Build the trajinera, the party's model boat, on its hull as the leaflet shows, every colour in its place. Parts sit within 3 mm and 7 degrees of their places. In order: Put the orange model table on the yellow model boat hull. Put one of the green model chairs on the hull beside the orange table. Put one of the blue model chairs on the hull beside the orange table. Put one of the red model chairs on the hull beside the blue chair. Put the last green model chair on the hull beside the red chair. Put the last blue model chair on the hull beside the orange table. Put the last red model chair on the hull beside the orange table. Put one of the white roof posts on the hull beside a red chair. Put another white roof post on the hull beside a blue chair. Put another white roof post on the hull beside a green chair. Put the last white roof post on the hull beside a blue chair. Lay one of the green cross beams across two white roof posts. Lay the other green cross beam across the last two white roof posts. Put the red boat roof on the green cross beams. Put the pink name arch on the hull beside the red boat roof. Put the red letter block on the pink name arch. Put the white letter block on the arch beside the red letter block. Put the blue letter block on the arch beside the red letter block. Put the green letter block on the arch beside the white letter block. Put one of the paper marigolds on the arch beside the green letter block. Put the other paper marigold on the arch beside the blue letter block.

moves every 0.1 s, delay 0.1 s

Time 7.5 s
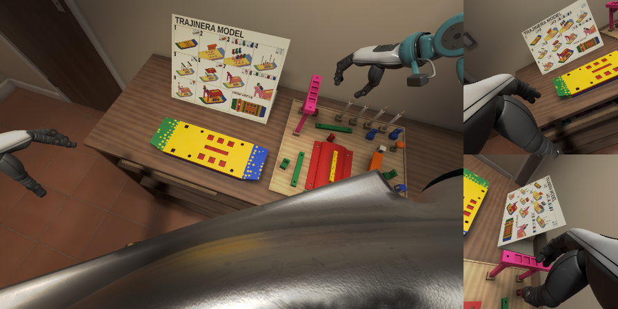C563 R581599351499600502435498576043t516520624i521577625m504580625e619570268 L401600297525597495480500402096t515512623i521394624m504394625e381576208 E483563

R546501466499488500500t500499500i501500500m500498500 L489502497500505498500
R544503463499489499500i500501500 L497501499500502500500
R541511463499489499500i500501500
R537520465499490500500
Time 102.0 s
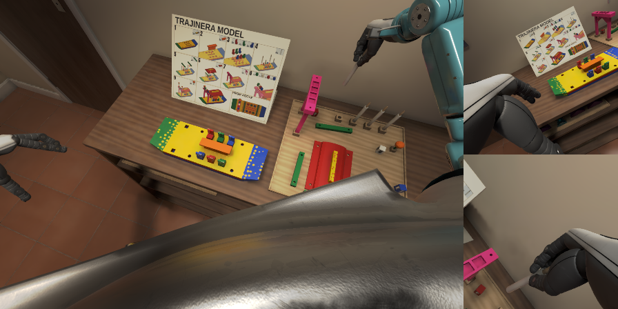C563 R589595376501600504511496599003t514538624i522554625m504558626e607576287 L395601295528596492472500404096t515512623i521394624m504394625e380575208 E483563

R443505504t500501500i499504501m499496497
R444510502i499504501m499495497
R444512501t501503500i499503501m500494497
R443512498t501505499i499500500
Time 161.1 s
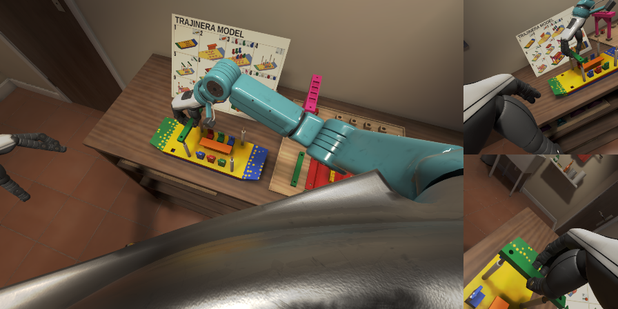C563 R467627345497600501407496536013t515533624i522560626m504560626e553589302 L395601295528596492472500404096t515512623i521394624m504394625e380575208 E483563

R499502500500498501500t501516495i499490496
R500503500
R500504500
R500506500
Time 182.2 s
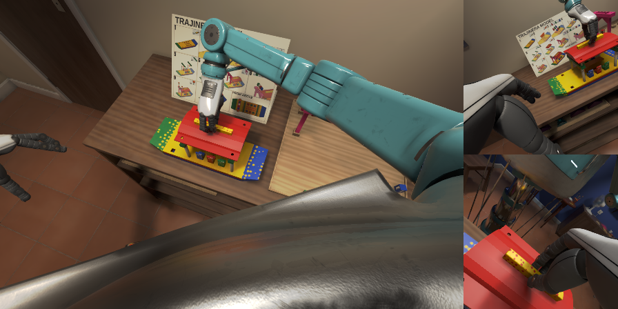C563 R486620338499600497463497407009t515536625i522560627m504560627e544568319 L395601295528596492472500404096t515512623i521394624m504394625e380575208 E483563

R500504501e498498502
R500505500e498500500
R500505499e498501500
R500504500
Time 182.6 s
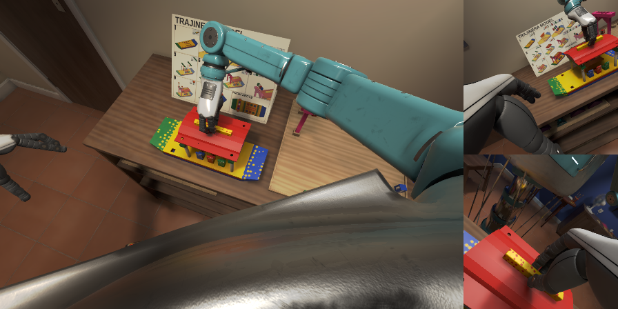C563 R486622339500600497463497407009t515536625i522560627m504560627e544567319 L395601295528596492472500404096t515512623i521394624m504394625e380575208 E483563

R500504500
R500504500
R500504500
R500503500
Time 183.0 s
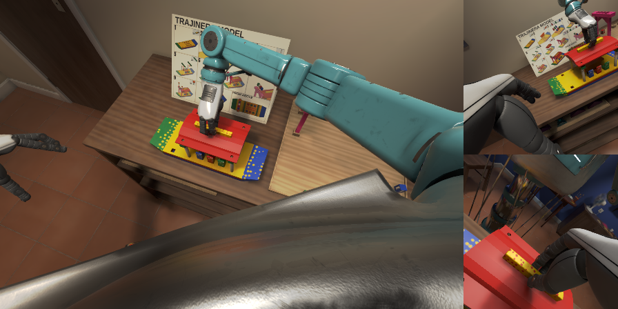C563 R486624339500600497463497407009t515536625i522560627m504560627e543568319 L395601295528596492472500404096t515512623i521394624m504394625e380575208 E483563

R500504500
R500504500
hold
hold
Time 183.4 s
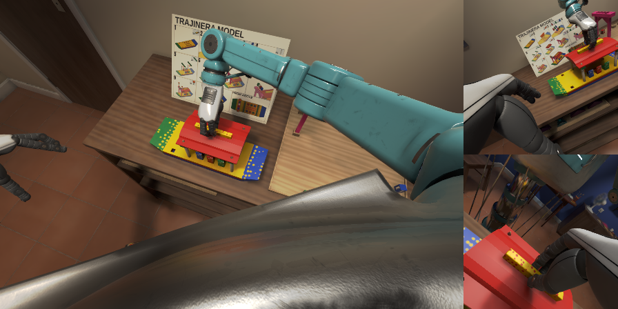C563 R486626339500600497463497407009t515536625i522560627m504560627e543568318 L395601295528596492472500404096t515512623i521394624m504394625e380575208 E483563

R500501500t498502499i500494499m500494498
Rt499501500i500498500m500498500
Rt500499500i500501500m500501500
Ri500502500m500502500
Rt500500499i500503500m500503500
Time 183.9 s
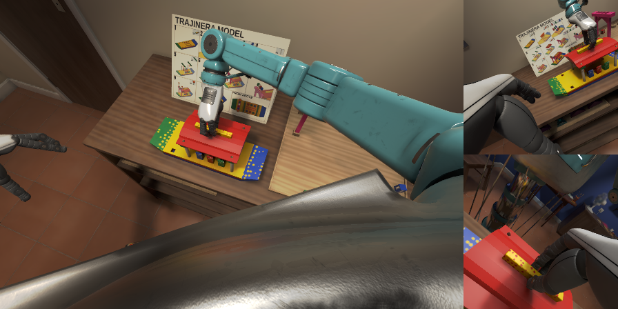C563 R486626339500600497463497407012t515534626i522560628m504560627e543568319 L395601295528596492472500404096t515512623i521394624m504394625e380575209 E483563

Rt500498500i500503500m500503500
Rt500494499i499506499m500505499
Rt500491499i499508498m500508498
Rt500488499i500511498m500512499
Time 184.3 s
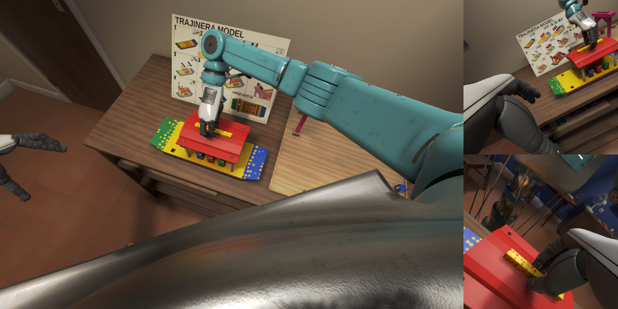C563 R486626339500600497463497407017t515532625i522564627m504564627e543568318 L395601295528596492472500404096t515512623i521394624m504394625e380575208 E483563

Rt500487499i500511499m500513499
Rt500491500m500508500
Rm500502500
Ri500501500m500499500
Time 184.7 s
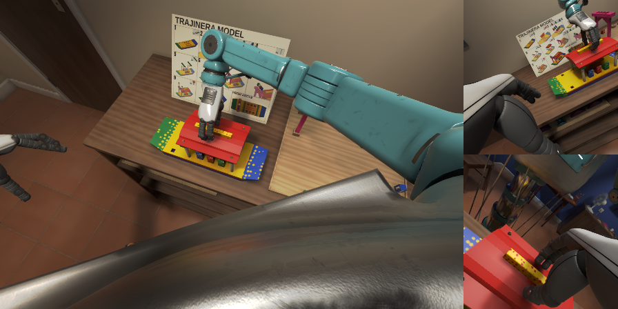C563 R486626339500600497463497407043t515519624i521576626m504578625e543568318 L395601295528596492472500404096t515512623i521394624m504394625e380575208 E483563

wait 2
R500499500
R501497500
R504487502500502499500
R508479504500505499500
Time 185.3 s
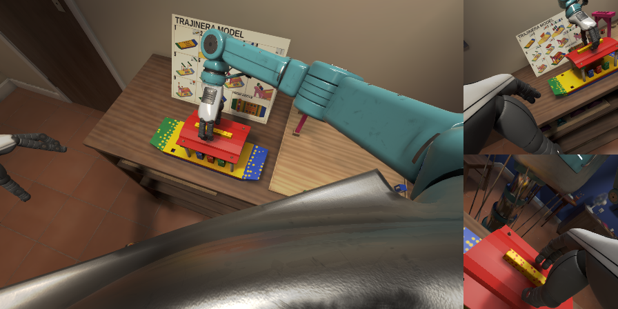C563 R486626339500600497463497407045t515517625i521577626m504577625e543568318 L395601295528596492472500404096t515512623i521394624m504394625e380575208 E483563

R519481508500510500500
R530488512500516501500
R536494514500519500500
R536497515500520500500
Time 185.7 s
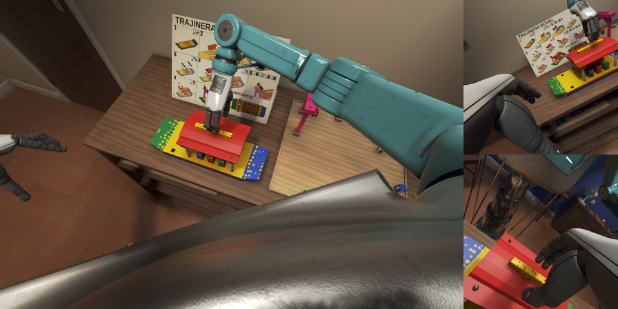C563 R494619342500600497450497413045t515517625i521577626m504577625e554568320 L395601295529596492472500404096t515512623i521394624m504394625e380575208 E483563

R536498514500520500500
R536498515500519500500
R536497515500519500500
R536498515500520501500e536497492
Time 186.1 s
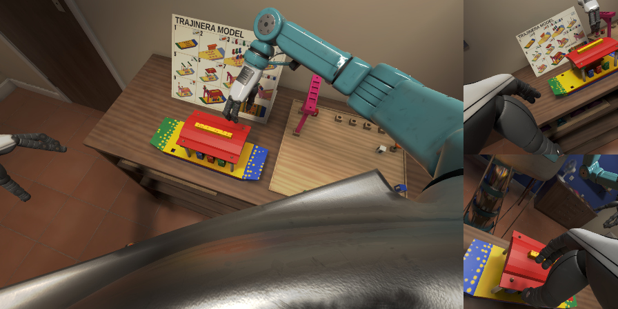C563 R509617348499600498428498431045t515517625i521577626m504577625e571570317 L395601295529596492472500404096t515512623i521394624m504394625e380575208 E483563

R536498515500520500500e535495490
R535497514500519500500e532495489
R535497514500519500500
R536498515500520500500
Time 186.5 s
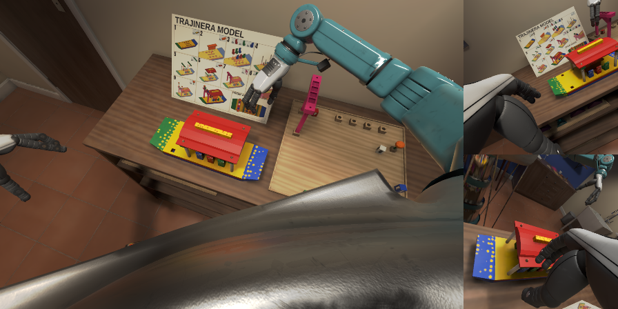C563 R524616354498600498411497454045t515517625i521577626m504577625e586568312 L395601295529596492472500404096t515512623i521394624m504394625e380575208 E483563

R536498515500520500500
R536498515500519500500
R536497515501519500500
R536497514501519500500
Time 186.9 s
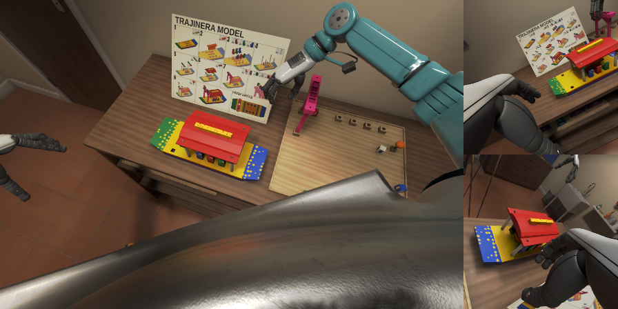C563 R539615360497600499402497482045t515517625i521577626m504577625e597566307 L395601295528596492472500404096t515512623i521394624m504394625e380575208 E483563

R535497514500520500500
R535498515500520500500
R536498515500519499500
R535500514500518499500
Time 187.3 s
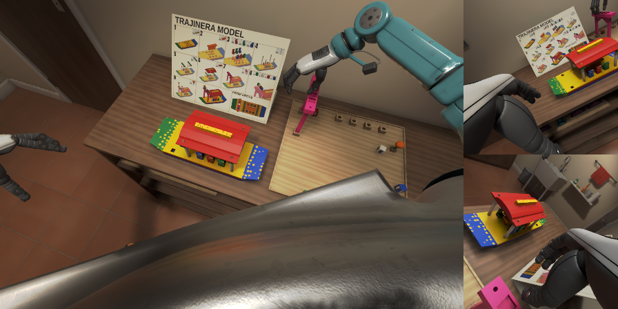C563 R554614366497600500401497510045t515517625i521577626m504577625e605563301 L395601295528596492472500404096t515512623i521394624m504394625e380575208 E483563

R528505512500516500500
R520511508501512500500
R511509504
R504504502500502499500
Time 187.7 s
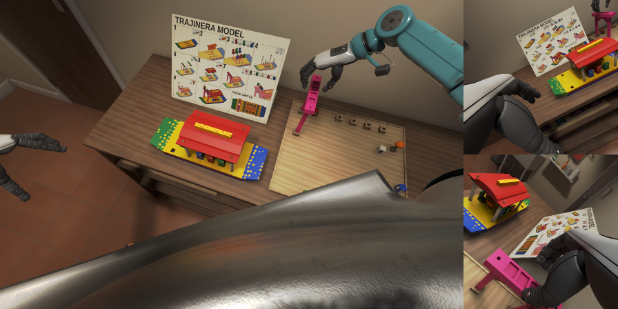C563 R566616371497600500406497533045t515517625i521577626m504577625e609561298 L395601295528596492472500404096t515512623i521394624m504394625e380575208 E483563

hold
R499500500500500500500
hold
hold
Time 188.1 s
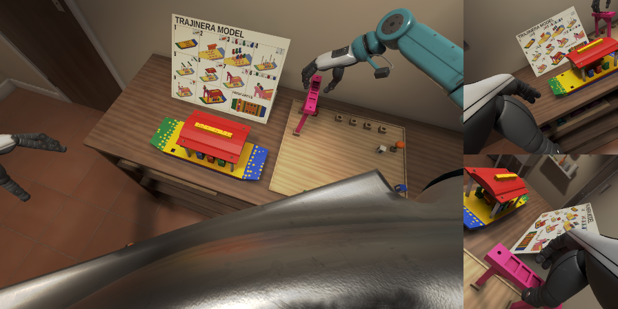C563 R567617371498600501406498534045t515517625i521577626m504577625e609561298 L395601295528596492472500404096t515512623i521394624m504394625e380575208 E483563

R499507500
R498513500
R499517500e496504501
R500515500
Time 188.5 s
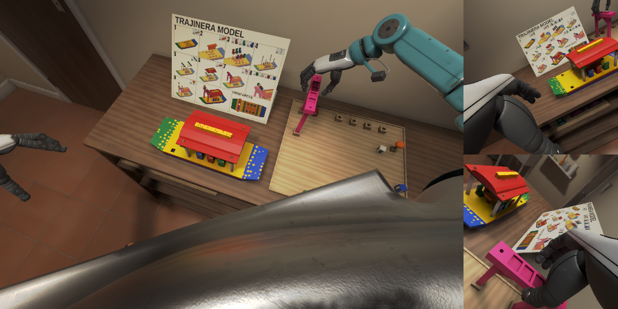C563 R567620371498600501406498534045t515517625i521577626m504577625e608563298 L395601295528596492472500404096t515512623i521394624m504394625e380575208 E483563

R500509500
hold
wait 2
R500500500t500506500i500495500m500495500
hold
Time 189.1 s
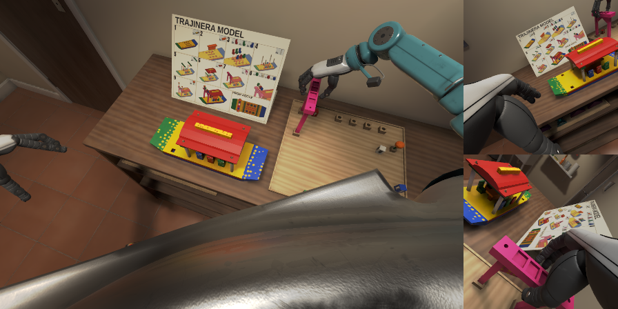C563 R567624371498600501406498534045t515517625i521577626m504577625e608564298 L395601295528596492472500404096t515512623i521394624m504394625e380575208 E483563

Ri500495500m500495500
Rt500505500i500494500m500495500
Rt500505500i500494500m500495500
Rt500505500i500494500m500495500
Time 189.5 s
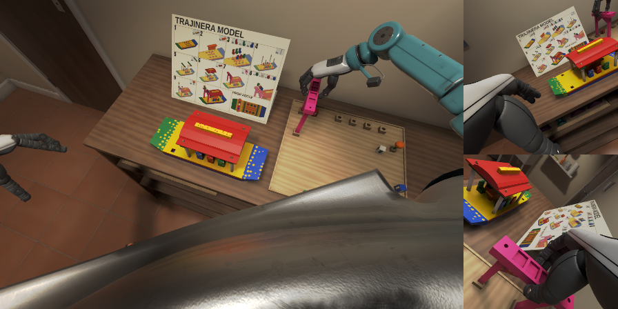C563 R567624371498600501406498534033t515523625i521571626m504571625e608564298 L395601295528596492472500404096t515512623i521394624m504394625e380575208 E483563

Rt500505500i500494500m500495500
Rt500502500i500498500m500499500
Rt501510497i500494498m500498498
Rt502518495i499490497m500496498
Rt502523492i499486495m500493497
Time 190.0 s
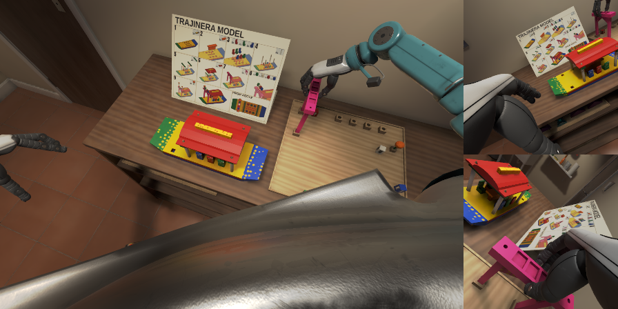C563 R567624371498600501406498534027t515525625i521566626m504567626e608564298 L395601295528596492472500404096t515512623i521394624m504394625e380575208 E483563

Rt502521494
R500493500t502521494i500485496m501492498
R500480500
R498465500
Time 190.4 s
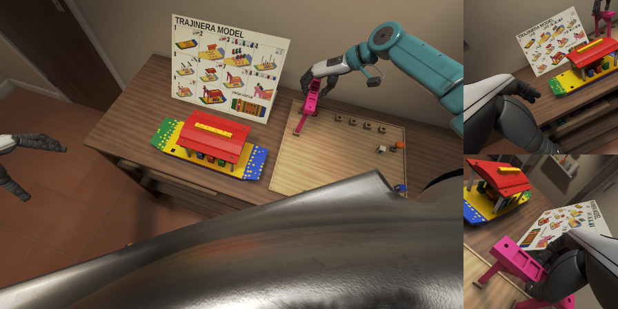C563 R567623371498600501406498534025t515527624i521566625m504567625e608563298 L395601295528596492472500404096t515512623i521394624m504394625e380575208 E483563

R495454499
R489448498
R480448496
R468455494
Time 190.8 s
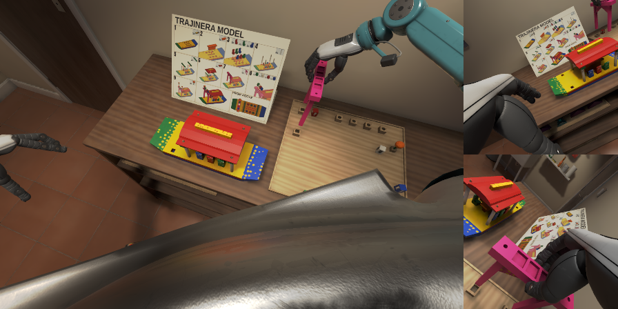C563 R564605371498600501406498534025t515527624i522566626m505567625e611557298 L395601295528596492472500404096t515512623i521394624m504394625e380575208 E483563

R457466492
R449477490
R445486490
R443491489e479506518
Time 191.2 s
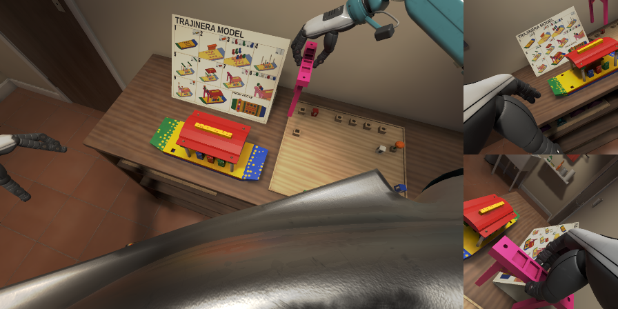C563 R548590368498600501406498534025t515527624i522566626m505567625e608555302 L395601295528596492472500404096t515512623i521394624m504394625e380575208 E483563

R442493489e476506519
R443492489500501501500
R443492489
R443492489
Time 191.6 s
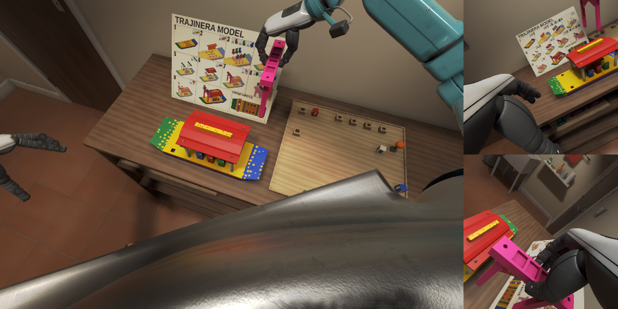C563 R524586364498600501406498535025t515527624i522566626m505567625e598558310 L395601295528596492472500404096t515512623i521394624m504394625e380575208 E483563

R443492489500500500500
R443492489
R443492489
R443492489
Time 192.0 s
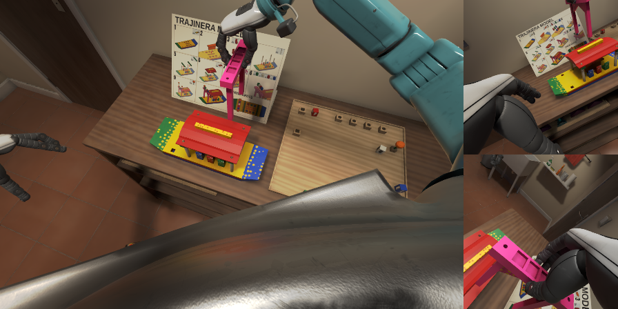C563 R500583359498600500406498535025t515527624i522566626m505567625e582560319 L395601295528596492472500404096t515512623i521394624m504394625e380575208 E483563

R443492489
R443495490
R444501490
R449513490500501500500
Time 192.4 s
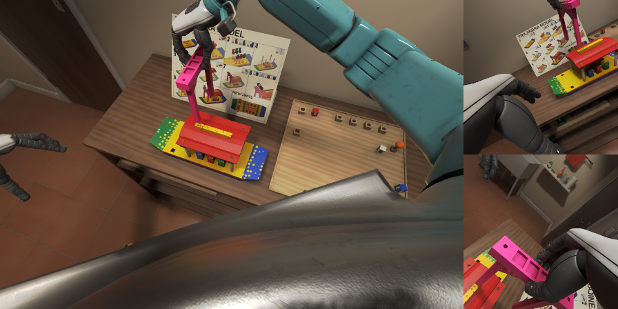C563 R475580355498600500406498535025t515527624i522566626m505567625e562559324 L395601295528596492472500404096t515512623i521394624m504394625e380575208 E483563

R457526491
R467537493
R477545496501500501500
R485548498t503521493i499486495
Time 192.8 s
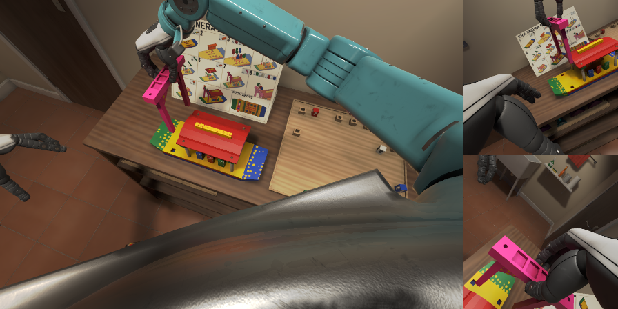C563 R457590352499600500407499536025t515527624i522566626m505567625e546561322 L395601295528596492472500404096t515512623i521394624m504394625e380575208 E483563

R492549498
R496545499e498516490
R499538500e500512492
R500525500
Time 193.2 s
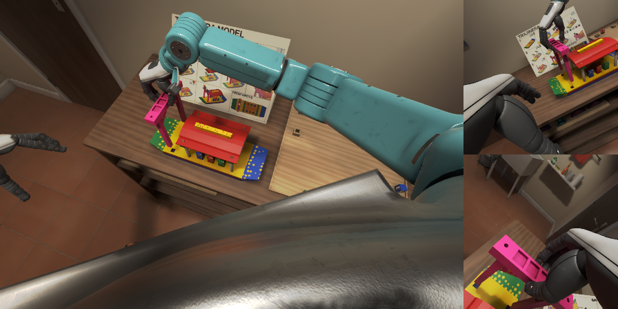C563 R452610351498600501407498536025t515527624i522566625m505566625e543569318 L395601295528596492472500404096t515512623i521394624m504394625e380575208 E483563

R500512499
hold
hold
hold
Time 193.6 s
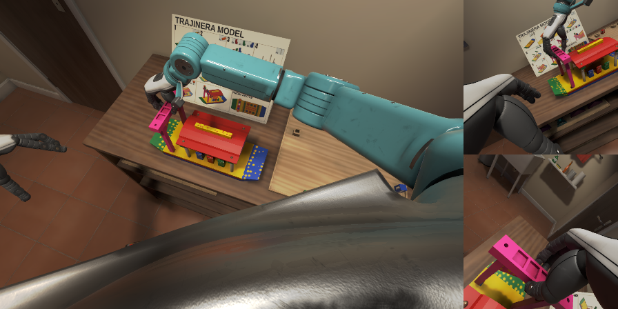C563 R452617351498600501407498536025t516527624i522566625m505566625e543572316 L395601295528596492472500404096t515512623i521394624m504394625e380575208 E483563

hold
hold
R500501501501501500500
R499502502503501500500
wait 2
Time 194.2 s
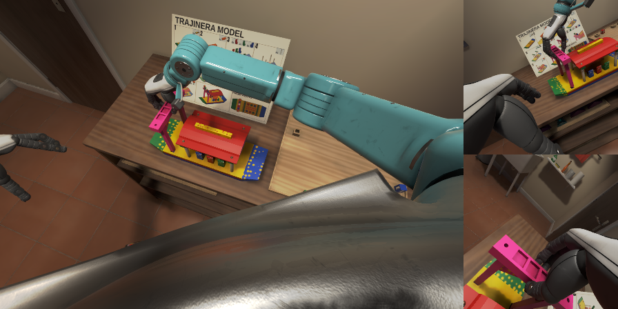C563 R452617351498600503407497537025t516527624i522566625m505566625e543572316 L395601295528596492472500404096t515512623i521394624m504394625e380575208 E483563

hold
R500501499
R499503499501500501500
R499504499
R500504500
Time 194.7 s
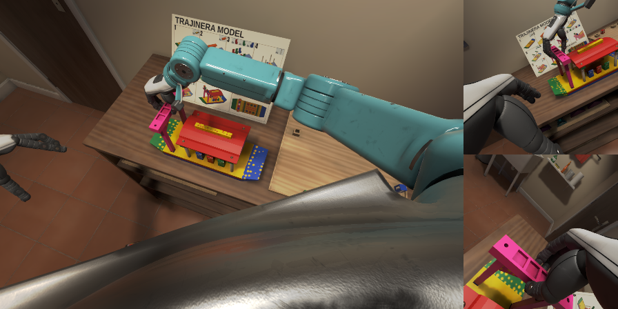C563 R451618351498600504407496537025t516527624i522566625m505566625e543573316 L395601295528596492472500404096t515512623i521394624m504394625e380575208 E483563

R500504500
R500504500
R501504500
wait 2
R501499500
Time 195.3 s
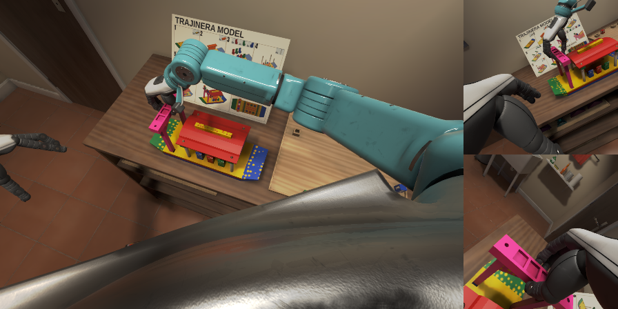C563 R451619351497600505407495537025t516527624i522566625m505566625e543573315 L395601295528596492472500404096t515512623i521394624m504394625e380575209 E483563

R501494500
R500494500
hold
hold
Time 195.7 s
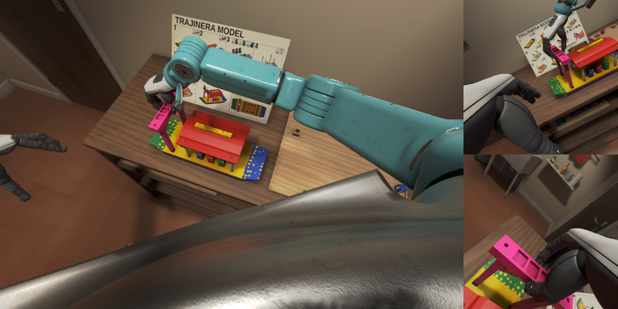C563 R452617351497600504407496537025t516527624i522566625m505566625e543573316 L395601295528596492472500404096t515512623i521394624m504394625e380575208 E483563

R500500500499500499500
hold
hold
hold
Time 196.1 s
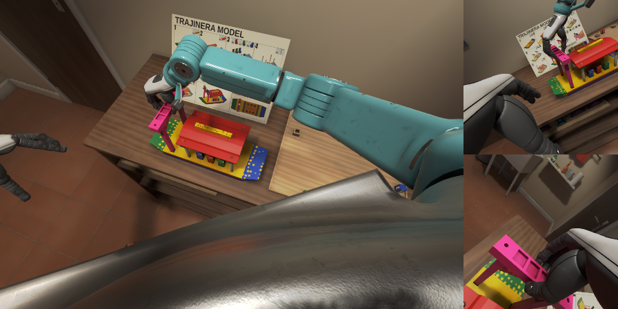C563 R452617351498600503407497537025t516527624i522566625m505566625e543572316 L395601295528596492472500404096t515512623i521394624m504394625e380575208 E483563

R500501500
R500502500
R500503500
R500503500
R500503499
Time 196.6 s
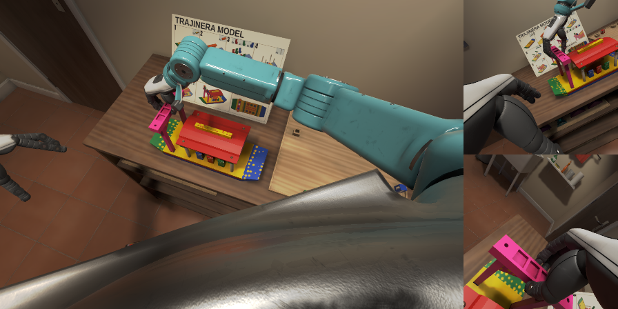C563 R452618351498600504407497537025t516527624i522566625m505566625e542572316 L395601295528596492472500404096t515512623i521394624m504394625e380575208 E483563

R500503499
R500503500
R500503500
R500502500
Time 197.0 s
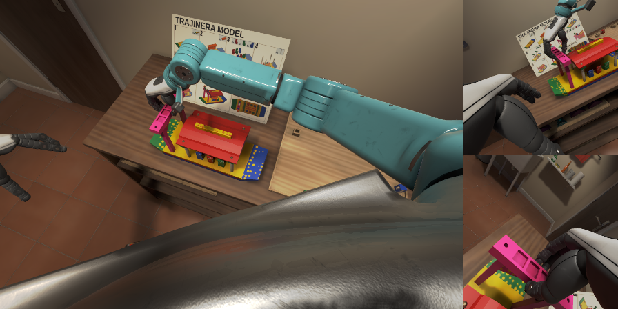C563 R452619351498600504407497537025t516527624i522566625m505566625e542573315 L395601295528596492472500404096t515512623i521394624m504394625e380575208 E483563

hold
hold
R501502501
R501504501
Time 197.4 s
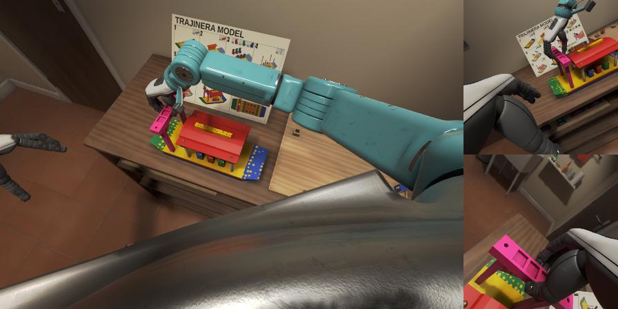C563 R452620351498600503407497537025t516527624i522566625m505566625e542573315 L395601295528596492472500404096t515512623i521394624m504394625e380575208 E483563

R501505501
R500505500
R500505500
R500504500
